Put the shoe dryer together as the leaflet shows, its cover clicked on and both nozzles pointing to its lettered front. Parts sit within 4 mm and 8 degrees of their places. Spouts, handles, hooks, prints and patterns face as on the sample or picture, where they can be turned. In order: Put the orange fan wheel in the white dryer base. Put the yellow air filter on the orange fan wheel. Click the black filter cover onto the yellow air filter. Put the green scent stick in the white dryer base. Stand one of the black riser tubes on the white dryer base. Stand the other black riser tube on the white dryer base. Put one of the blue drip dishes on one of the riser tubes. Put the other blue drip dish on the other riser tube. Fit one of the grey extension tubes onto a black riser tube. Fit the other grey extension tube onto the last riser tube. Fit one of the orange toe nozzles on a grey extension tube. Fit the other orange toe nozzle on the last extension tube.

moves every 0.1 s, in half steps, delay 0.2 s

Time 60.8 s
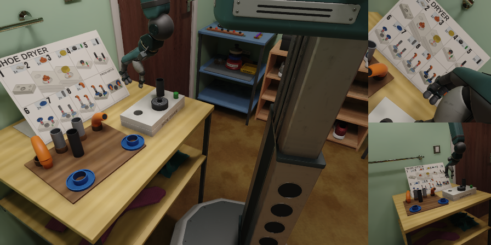C536 R456603448500600500412499547040t515519624i524574625m506574625e471463442

R435500413500472500500
R435502413500474500500
R435504413500474500500
R435504413500476500500
R438506413499478501500
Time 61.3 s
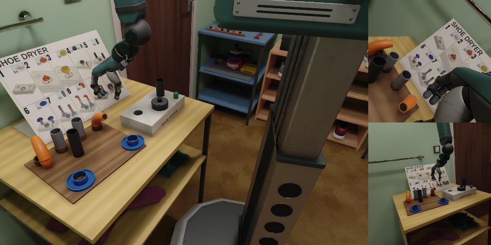C536 R438603426500600500403500523040t515519624i524574625m506574625e464462422

R439512418499480501500
R444516424500482500500
R456520440500486500500
R470522457500490500500
R483518475
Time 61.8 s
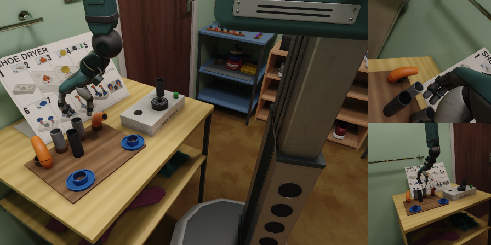C536 R422606405500600500400500503040t515519624i524574625m506574625e461467407

R492514488499498501500
hold
hold
R501502499
hold
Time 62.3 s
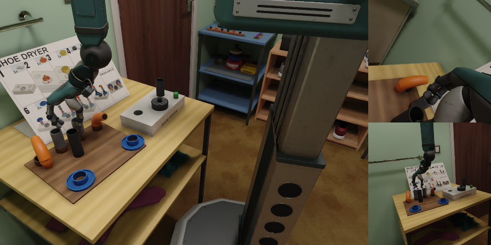C536 R419610401500600500400500500040t515519624i524574625m506574625e460470405

R500504500
R501518501
R501534501
R500540500
R500538500t500505500i500496500m500495500
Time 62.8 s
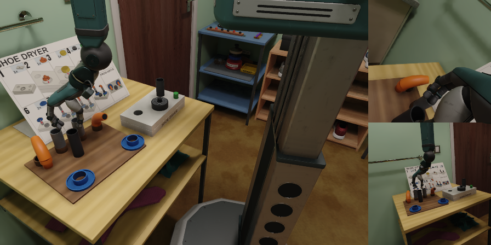C536 R419612401500600500400500500040t515519624i524574625m506574625e460472405

R500526500
R501510501t500505500i500496500m500495500
R501502501t500504500i500496500m500495500
Ri500496500m500495500
Rt500498500i500496500m501500500
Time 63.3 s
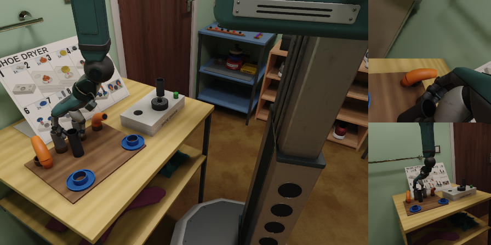C536 R419620401500600500400500500032t515524624i524571625m506570625e459480405

Ri500496500
Rt500506499i499499500m500496499
R500496500t502519496i499495499m499490497
R501476501t502521495i499494498
R503452503500500500500t502522494i499491497m500489496
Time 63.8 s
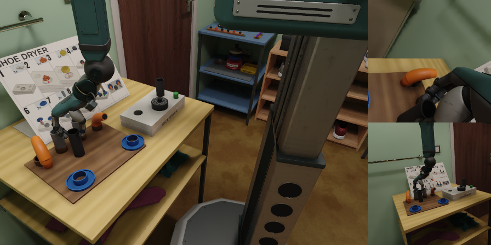C536 R419620401500600500400500500030t515523624i524566625m507568625e459480405

R509426510500502497500t501522493i498490497m500488495
R519412524500506497500
R532418541500510494500t501523493m499487495
R547436558500514492500t502526491i498488496m499486494
R557460572499518490500t502529490i498487496m500484494
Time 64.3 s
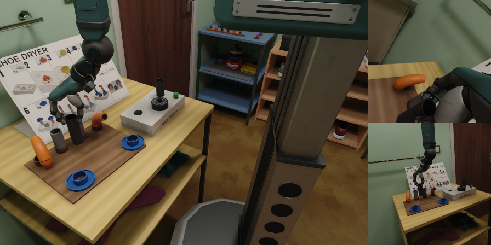C536 R422603404501600500400501503026t516526624i524566625m506567625e463460408

R565480581499522490500t502530488i498486495m500484493
R569496586498524489500t502530489i498486496
R569506588498524489500
R569512588498526489500
R569516588498528489500
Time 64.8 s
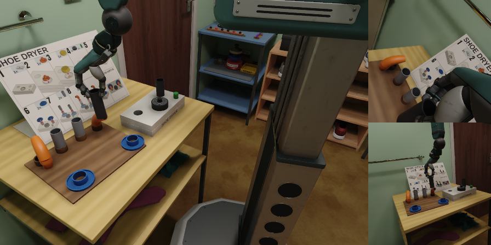C536 R439595424510599497403510522025t515527624i524566625m506567625e468452424

R564522582496526490500
R557530572498524491500
R541532554499516493500
R527532535499510496500
R512524519t502527490i498488496m500485494
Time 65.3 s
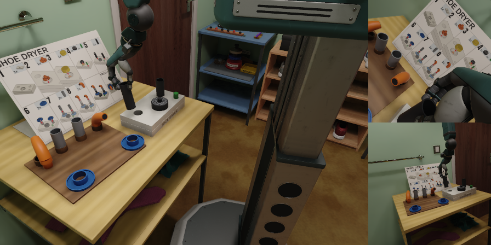C536 R454600442517598492411519542025t515527624i524566625m506567625e472455439

R505516509500502500500t501521493i499491497m500488495
R503508503
hold
hold
hold
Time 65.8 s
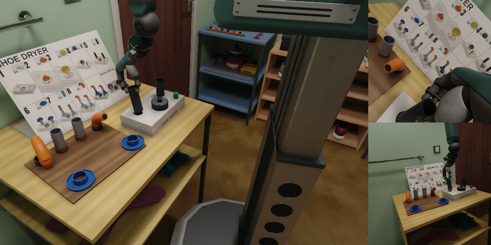C536 R458606447518598490414521546025t515526624i524566625m506567625e472461444

R497506500501498499500
R497514500503496500500
R499512499
R499506499
R496502501
R493502504501500501500
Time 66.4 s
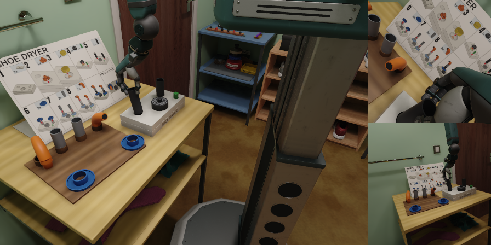C536 R457608447518598492413520545025t515526624i524566625m506567625e472463444

R499504501503500506500
R506504497507500510500t500521494
R513504494508500515500t500522493i498490497m500487495
R516506491510500518500t501525492i498489497m500486495
R518508490509500519500t502529490i498487496m500484494
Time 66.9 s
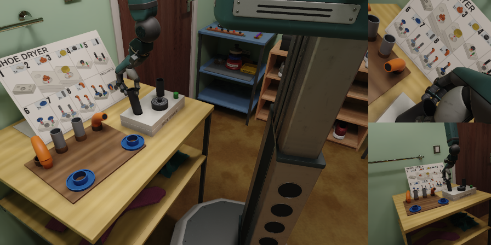C536 R457609447513599494412514545025t515526624i524566625m506567625e471465444

R519508491509500516500t503530489m500483493
R513512494507500510500
R506516497
R501522499
R501526499500500500500
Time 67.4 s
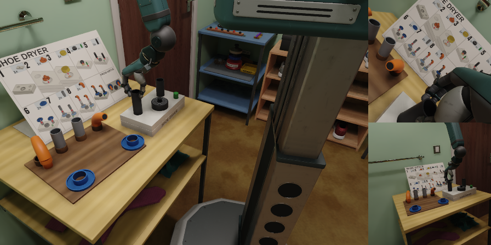C536 R461611445500600501411499545025t514526624i524565625m507567625e470473445

R501528499
R500526500
R500522500
R500522500t505531489m499484494
hold
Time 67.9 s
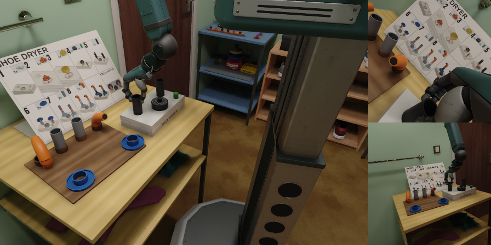C536 R461615445499600502411499545025t514526624i524565624m507567625e469478445

hold
hold
R500514500t502516496i499494499m499492498
R500508500t499500500i500499500m500499500
R500502500t500498500i500502500m500502500
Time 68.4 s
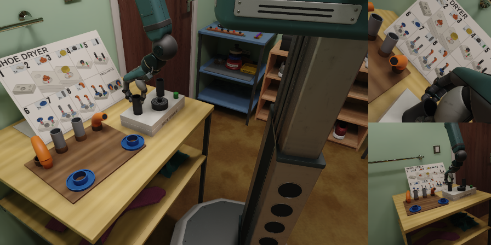C536 R461615445499600502411499545025t514526624i524565624m507567625e469478445

R501498501t500496500i500504500m501504500
R501498501t501495500i500508500m500507500
R500498500t501495500i499508500m500506500
Rt501497500i499505500
Rt501500500i499502500m500501500
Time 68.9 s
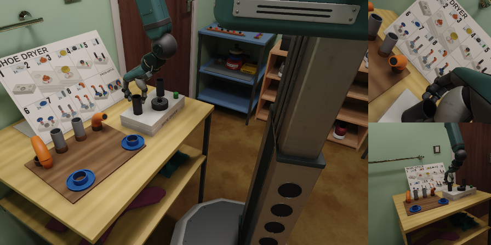C536 R461615445500600501411499545036t514520624i525571625m507572625e470477445

R501496499i500500501
R501480499
R500464497t500496500i500504500m499504500
R499464487500496500500i500504500
R499476472500492500500i500503500
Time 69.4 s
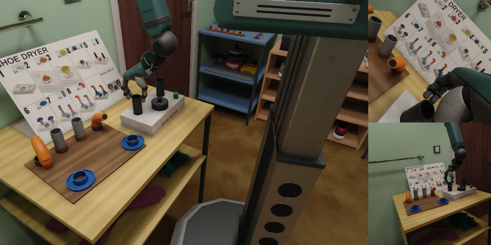C536 R461612445500600501411499545040t515519624i524574625m507575625e470475445

R498498450500486500500
R498520432499482499500
R498538421499478499500
R497546416499476501500
R497552419499476501500
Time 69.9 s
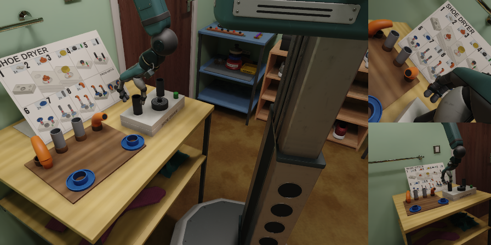C536 R461612431500600501405500532048t515515624i524578625m506579625e465475434

R498554429497480500500
R498552450499486499500
R500544470500492500500
R501530486
R500518494
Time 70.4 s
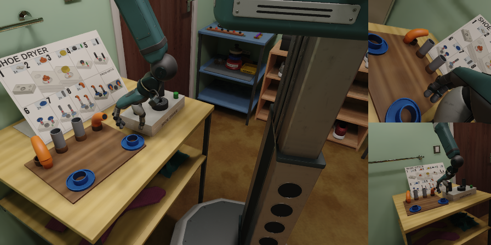C536 R460624416500600500402500517048t515515624i524578625m506579625e461487421

R499508499500500500500
hold
hold
R500514500
R500530500
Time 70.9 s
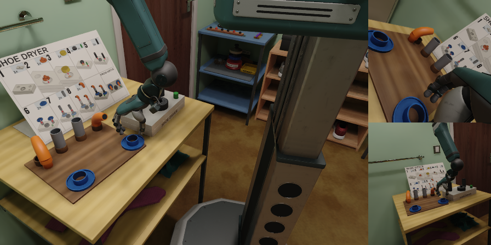C536 R460628415500600500401500516048t515515624i524578625m506579625e461492419

R500534500
R500528500t500506500i500495500m500496500
R500518500
R500510500i500495500m500496500
R500504500t500504500i500495500m500496500
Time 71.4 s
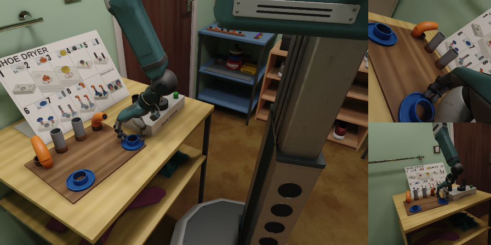C536 R460635415500600500401500516041t515519624i524574625m506576625e462499419

Rt500499500i500495500m500496500
Ri500501500m500496500
Rt501504500i500499500m501500500
Rt501513498i499496499m500498499
R500496500t502520496i499491498m500494498
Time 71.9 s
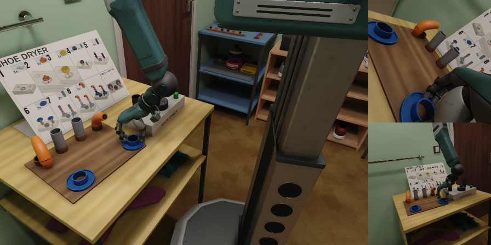C536 R460636415500600500401500516038t515519624i524572625m506572625e462499419

R500476500t501519496i499490498m500492498
R500450500t502519496i499489498m500490498
R501422504500502500500m500490497
R502404511500504500500
R507400529500510497500t502519495
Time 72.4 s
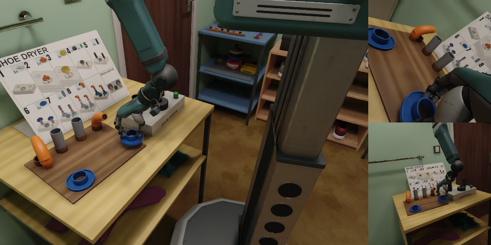C536 R460628415500600500401500517034t515523624i524571625m507572625e461494419

R513408547499516496500
R519428572499524496500
R524450592499532496500
R529468603497536494500
R530478608497536494500
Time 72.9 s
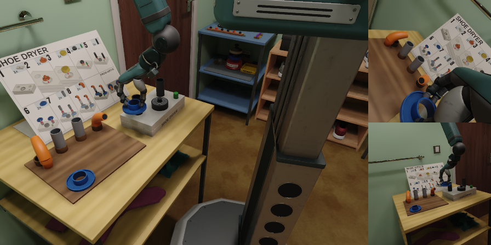C536 R463605427502600499405502531034t515523624i524571626m507572625e464469429

R530482611497534494500
R530484611497534494500
R533486611496534493500
R533488611497532494500
R532498606497528494500
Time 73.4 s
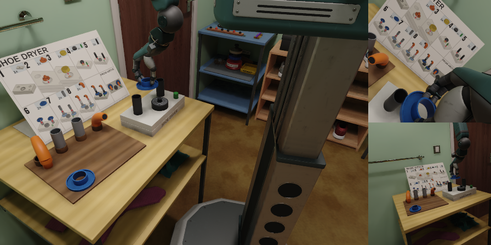C536 R471599455507600494421509560034t515523624i524571626m507572625e478459452

R528508596496524496500
R522518572497518497500
R516526545499510499500
R509524522
R504516507
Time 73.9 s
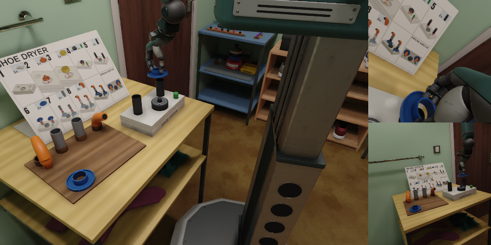C536 R478601478509599489437514576034t515523624i524571626m507572625e492456466

R503506503501500501500
R501502501
R500500500500500500500
R500500500
R500498500
R500484500
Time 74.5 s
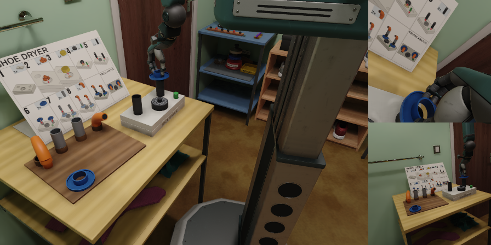C536 R478604480509599489437514577034t515523624i524571626m507572625e493460468

R500472500500502500500
R500476500
R500490500
R500496500
hold
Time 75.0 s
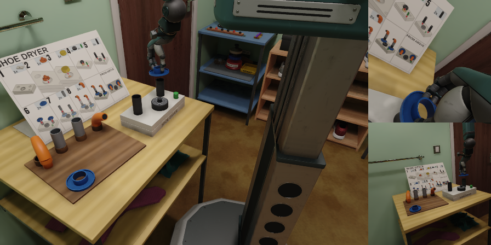C536 R478600480508599489438514577034t515523624i524571626m507572625e494456467

hold
hold
R500510497499502501500
R500520497
R500516500
R500508500
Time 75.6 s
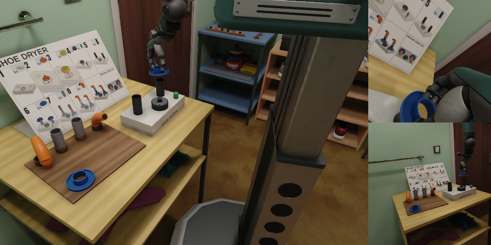C536 R478600480508599489438514577034t515523624i524571626m507572625e494456467

R504502496
R506502492501500501500
R506504495508500506500
R503506497511500509500
R503510497512500511500
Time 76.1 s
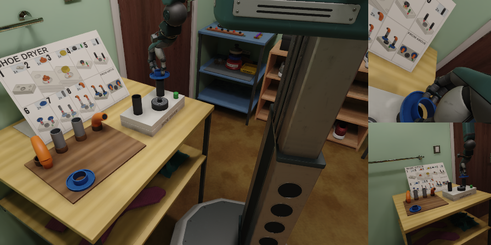C536 R479603479508599489439514578034t515523624i524571626m507572625e493459468

R502514496512500511500
R501510499510500508500
R500504500
hold
hold
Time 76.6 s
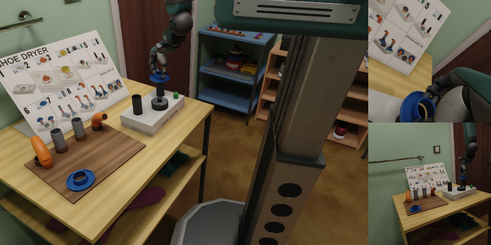C536 R479605479499600499438500578034t515523624i524571626m507572625e492465470

R500518500
R500540500
R500564500
R500578500
R500566500
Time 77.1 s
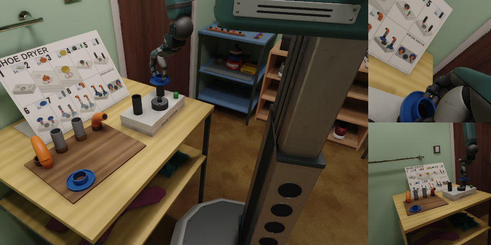C536 R479610479499600499438500578034t515523624i524571626m507572625e491470470

R500542500
R500522500
R500512500
hold
R500502500
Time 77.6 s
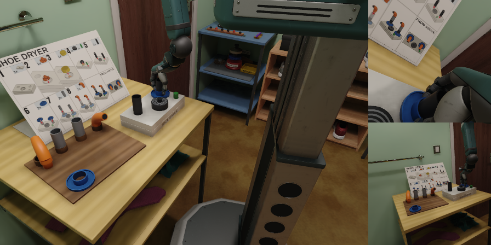C536 R479624479499600499438500578034t515523624i524571626m507572625e491485471

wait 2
R500500500t502515496i499492498m499494498
Rt501505499i500497499m500498499
R500500500t500499500i500501500m500501500
Rt500497500i500503500m500503500
Rt500495500i500505500m500505500
Rt500494500i499507500m500507500
Rt500496500i499505500m500503500
hold
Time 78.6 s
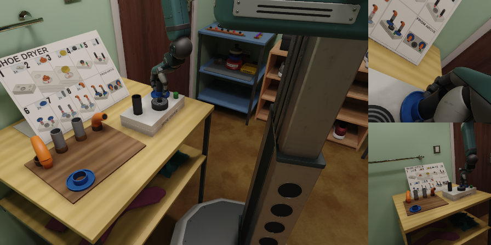C536 R479624479499600499438500578042t515518624i525575625m506576625e491485471

R500494500
R500474500
R500450500t500507500i500494500m500495500
R500426500t500513500i500488500m500489500
R500412500i500488500m500489500
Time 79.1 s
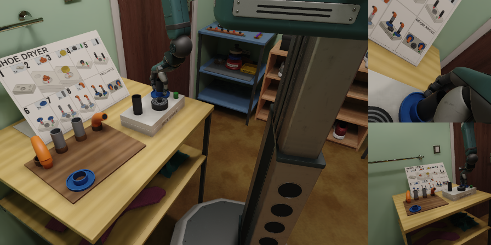C536 R479622479499600499438500578048t515515624i524579625m506578625e491483471

R501420499t500511500i500488500m500489500
R501442499t500502500i500498500m500499500
R500470500500498497500t501510497i499494498m500496498
Rt500500499i500498500m500499500
Rt501506498i500495499m500495499
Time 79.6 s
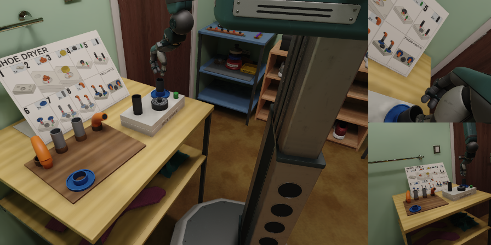C536 R479603479499600500438500578020t515530624i524564626m506565625e492463469

R500502500t501510497i499493498m500494498
Rt500497501i500501500m500501501
Rt500501500i500499500m500499500
R497500497500498500500t499485503i501512502m500510502
R490502480500494500500t499481502i501518501m500516501
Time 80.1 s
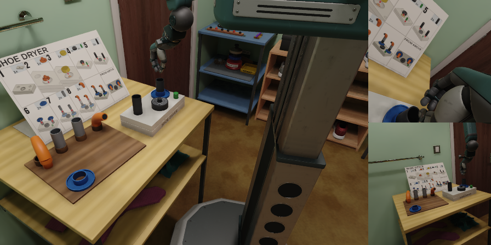C536 R480602479500600500437500578009t516536622i523559624m506561624e493462469

R481504458500488500500
R468506435500480500500i500510500
R460508417500474500500m500503500
R456510407500470500500
R455510406500468500500
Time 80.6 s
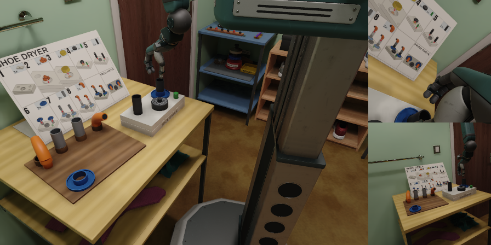C536 R476602471500600500430500572045t515517625i524577625m506577625e487463464

R454510404500468500500
R454510401499468501500
R453510400499468501500
R454508401499468501500
R454508401500466500500
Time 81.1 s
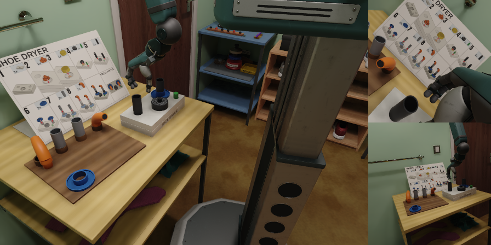C536 R463605444500600500411500546047t515516625i524578625m506578625e469467442

R454510401500468500500
R454510401499468501500
R454510401499470501500
R454510401499470501500
R455512403500472500500
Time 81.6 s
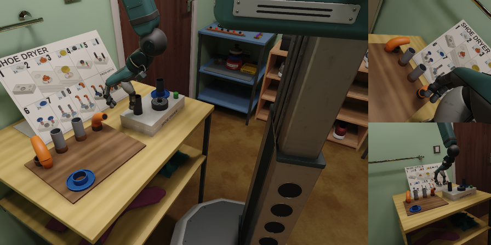C536 R452608421500600500402500520047t515516625i524578625m506578625e462469422

R457516402500472500500
R457520402500474500500
R457526404499476501500
R458530406499478501500
R463540415497482500500
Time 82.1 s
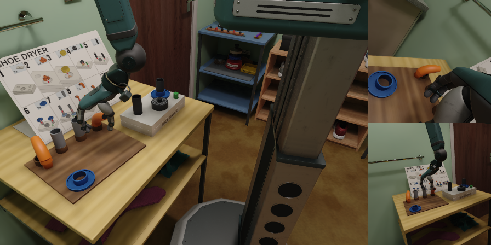C536 R439613393500600501400500491047t515516625i524578625m506578625e460473396

R468548426500484500500
R477548448500488500500
R487544468
R495532486499498501500
R500518494
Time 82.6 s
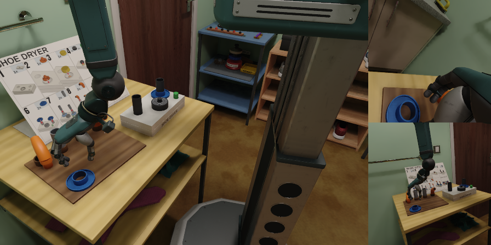C536 R430623375500600501403501477047t515516625i524578625m506578625e461482386

R500508497
hold
hold
hold
R501514501
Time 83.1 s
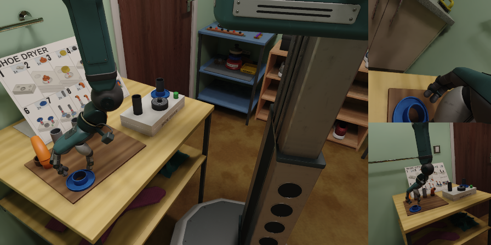C536 R430628373500600500403500476047t515516625i524578625m506578625e462488385

R501528501
R500532500
R500528500t500506500i500495500m500495500
R500520500
R500510500t500506500i500495500m500495500
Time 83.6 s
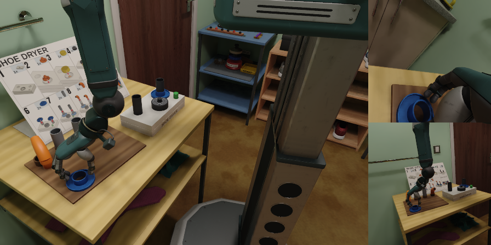C536 R430633373500600500403500476047t515516625i524578625m506578625e462492385

Rt500505500i500495500m500495500
Rt500499500i500495500m500499500
Rt501504499i500498499m500498499
Rt501513497i499496499m500495498
Rt502521495i499493498m500492497
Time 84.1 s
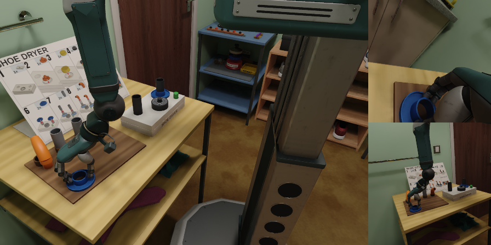C536 R430635373500600500403500476036t515520624i524571625m506572625e462495385

R500498503t502520495i499492498
R502480509500502500500t502520495i499490498m500491497
R507460520500504497500
R518448543500510497500
R528446567500514497500
R533448581502518496500
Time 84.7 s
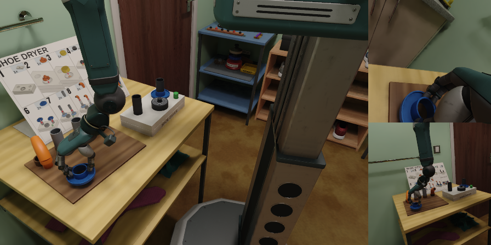C536 R431630376501600500402501479034t515523624i524571625m507572625e462491386

R535452590500522494500
R535456592500524494500
R536460594500524494500
R536462597500526494500
R538462598500526494500
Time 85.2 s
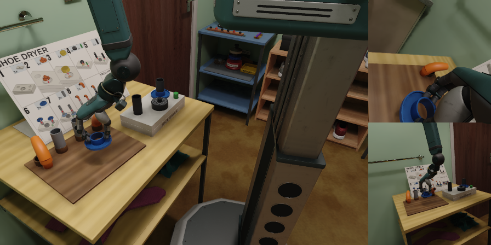C536 R441616401505600500400505500034t515523624i524571625m507572625e460474405

R539462597500526494500
R539464597500528494500
R538466598499530493500
R538468598499530493500
R536474594500528494500
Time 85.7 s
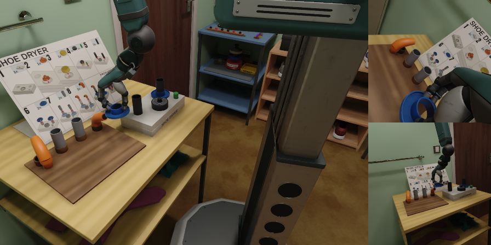C536 R451606426510599497404510526034t515523624i524571625m507572625e465463426

R535484587499526496500
R526496568500520497500
R518506546500514497500
R510510526
R504510513
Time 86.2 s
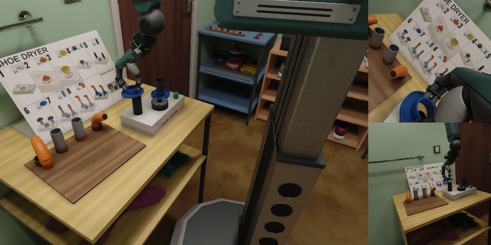C536 R459602444512599493412514546034t515523624i524571625m507572625e472459442

R503506506
hold
R501500501500502500500
hold
R500500500500500500500
